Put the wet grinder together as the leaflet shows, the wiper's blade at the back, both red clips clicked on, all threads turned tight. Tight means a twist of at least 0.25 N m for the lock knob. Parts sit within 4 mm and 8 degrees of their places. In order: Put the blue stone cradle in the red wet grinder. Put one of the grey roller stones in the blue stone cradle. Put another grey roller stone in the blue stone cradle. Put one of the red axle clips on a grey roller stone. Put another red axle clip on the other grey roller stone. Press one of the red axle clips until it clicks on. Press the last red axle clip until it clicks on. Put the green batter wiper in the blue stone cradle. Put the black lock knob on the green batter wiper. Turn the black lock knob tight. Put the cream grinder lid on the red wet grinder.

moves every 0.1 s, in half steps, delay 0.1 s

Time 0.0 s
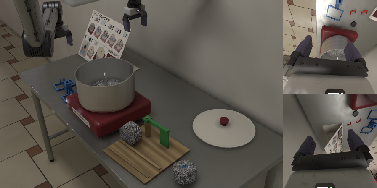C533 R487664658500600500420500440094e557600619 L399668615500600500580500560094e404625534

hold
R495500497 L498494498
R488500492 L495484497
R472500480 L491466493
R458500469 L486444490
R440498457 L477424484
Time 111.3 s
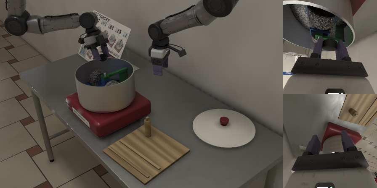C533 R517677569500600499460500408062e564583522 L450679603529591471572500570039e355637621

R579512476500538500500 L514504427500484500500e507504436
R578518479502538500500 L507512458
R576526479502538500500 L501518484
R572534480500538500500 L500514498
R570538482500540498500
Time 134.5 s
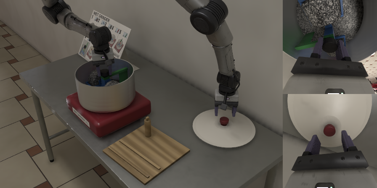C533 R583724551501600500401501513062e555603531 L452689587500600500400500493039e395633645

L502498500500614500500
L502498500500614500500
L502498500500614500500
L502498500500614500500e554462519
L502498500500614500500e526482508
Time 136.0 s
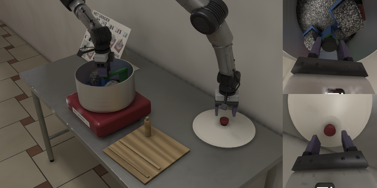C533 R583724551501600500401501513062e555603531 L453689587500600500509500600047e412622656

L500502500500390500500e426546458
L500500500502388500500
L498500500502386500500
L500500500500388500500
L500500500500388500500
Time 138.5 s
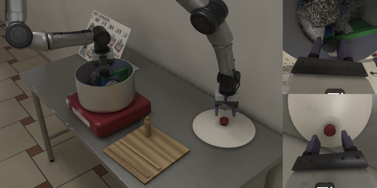C533 R583724550501600500401501513062e555603531 L452689587500600500599500515047e376629562

L500500500500392500494e500500500
L500500500500408500500e497502505
L500500500502430500500e498500502
L500500500500460500494
hold
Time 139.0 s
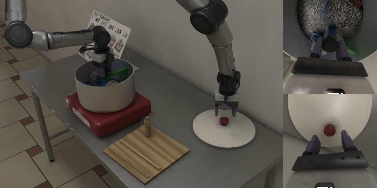C533 R583724550501600500401501513062e555603531 L452689587500600500553500585041e376628561

hold
hold
L502500502500500500494
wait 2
L502500502500534500500e489516528
L502500502500570500500
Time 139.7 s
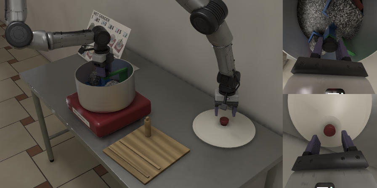C533 R583724550500600500401501513062e555603531 L452689587500600500547500588039e377628561

L502500502500596500500
L502500502500608500500e480536585
L502500502500614500500
L502500502500614500500e490530595
L502500502500614500500
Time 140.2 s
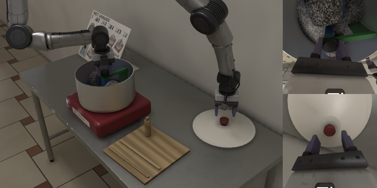C533 R583724551500600500401501513062e555603531 L452689587500600500599500517039e371636578

L502500502500614500500
L502500502500616500500e508516596
L502500502500616500500
L502498502500614500500
L502498502500614500500e526502593
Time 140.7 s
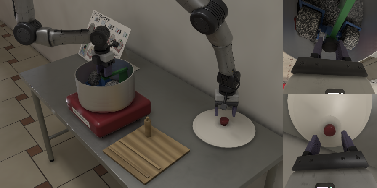C533 R583724551501600500401501513062e555603531 L452689587500600500574500432039e372641602

L502498502500616500500
L502498502500616500500
L502498502500614500500
L502498502500614500500e547484583
L502498502500614500500
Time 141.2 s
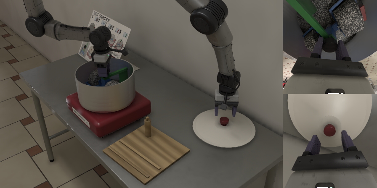C533 R583724550501600500401501513062e555603531 L452689587500600500472500404039e379640624

L502498502500616500500
L502498502500616500500
L502498502500614500500
L502498502500614500500
L502498502500614500500
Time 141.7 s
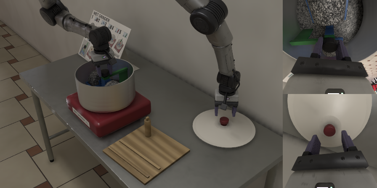C533 R583724551501600500401501513062e555603531 L452689587500600500404500473039e392634642

L502498502500616500500
L502498502500616500500
L502498502500614500500e580450539
L502498502500614500500
L502498502502614500500e552466518
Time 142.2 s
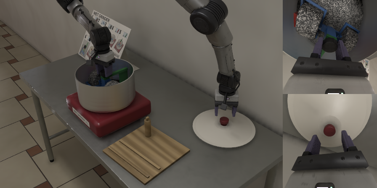C533 R583724551501600500401501513062e555603531 L452689587500600499420500559039e410623654

L502498502502614500500e517488505
L502498502500614500500e502498500
L502498502500612500510e502498500
L502498502500594500508e498502500
L502498502500570500500
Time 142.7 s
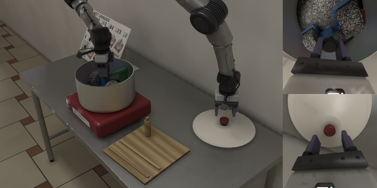C533 R583724550500600500401501513062e555603531 L452689587500600500517500599039e416619657

L502498502500538500500
L502498502500510500500
L498500498500468500500e472518493
L498500498500432500500
L498502498500404500500
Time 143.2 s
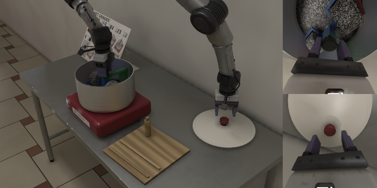C533 R583724551501600500401501513062e555603531 L452689587500600500525500597047e416619657

L500500500500392500500
L500500500500386500500
L500500500502386500500
L500502500502386500500
L500502500500386500500
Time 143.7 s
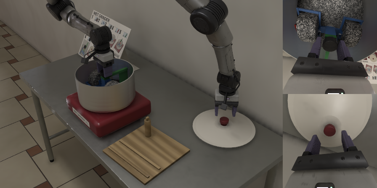C533 R583724551501600500401501513062e555603531 L452689587500600500434500575047e399630648

L498500500500386500500e434534434
L500500500502386500500
L500500498502386500500
L502500500500386500500
L500500500500386500500
